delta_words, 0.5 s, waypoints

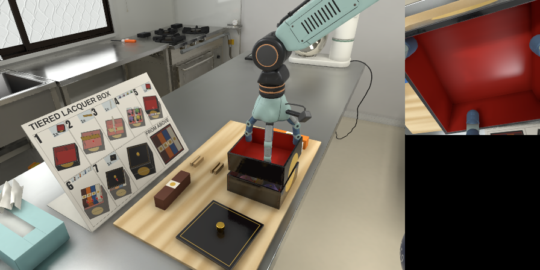R 163 413 645, 6 100 1, -97 6 -22, 131, tips 0 -72 147, 64 37 147, -64 37 148. Base. Camera 553, -2 50 87, 100 4 0

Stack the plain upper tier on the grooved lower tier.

R right 1 down 5 near 1 tipaway 0 open 11t500485495i520512490m479513489 B500500500
